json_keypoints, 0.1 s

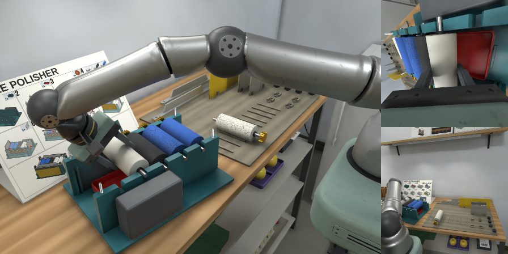R 561 327 943, -12 -60 -79, 16 77 -62, 55. Base. Camera 35 725 1408, 53 -67 -52, -79 -61 0
{"arm": {"points": [574.6, 399.4, 1038.1, 554.7, 297.8, 966.7, 566.5, 356.1, 920.3]}, "base": [0.0, 0.0, 0.000]}

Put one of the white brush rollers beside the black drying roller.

{"arm": {"points": [574.6, 399.5, 1029.0, 555.5, 301.7, 954.6, 565.7, 352.2, 914.4]}}
